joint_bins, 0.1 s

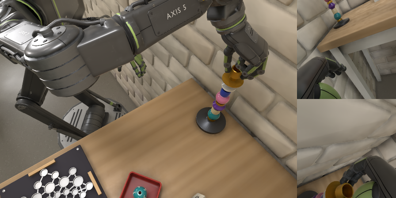R joints 115 37 -102 79 77 -76 58, 620 -237 1165, 0 0 -100, 96 -26 0, 23, tips 14 27 124, 24 65 125, 6 66 125, -10 41 58, -22 41 53. L joints -25 3 -31 136 -1 -61 1, 288 -7 862, 16 -28 -95, -87 41 -27, 96, tips 15 12 123, 21 -106 124, 4 -106 125, -13 -107 122, -28 -104 102. Torso joints 456. Base. Camera 434 -613 1553, -6 56 -83, 99 11 1

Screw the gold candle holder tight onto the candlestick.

128 128 128 128 128 128 128 66 128 125 128 128 130 128 128 130 128 128 128 128 128 128 128 128 128 128 128 128 128 128 255 128 128 128 128 128 128 128 128 128 128 128 128 128 128 128 128 128 128 128
